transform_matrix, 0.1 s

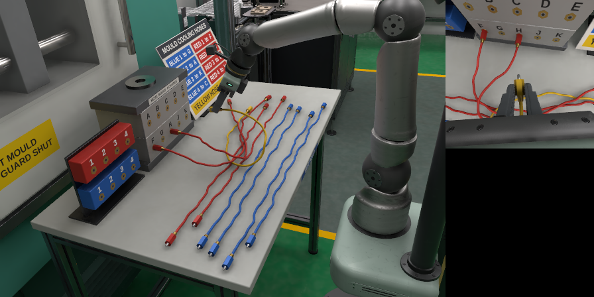R 518 -31 149, 49 11 -87, 22 -98 0, 16. Base. Camera 47 943 664, 37 -77 -52, -92 -39 -8
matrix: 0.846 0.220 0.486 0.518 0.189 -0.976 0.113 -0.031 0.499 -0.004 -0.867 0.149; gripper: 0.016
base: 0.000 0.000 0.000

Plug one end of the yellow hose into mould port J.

matrix: 0.862 0.108 0.496 0.544 0.092 -0.994 0.057 -0.046 0.499 -0.004 -0.867 0.108; gripper: 0.000
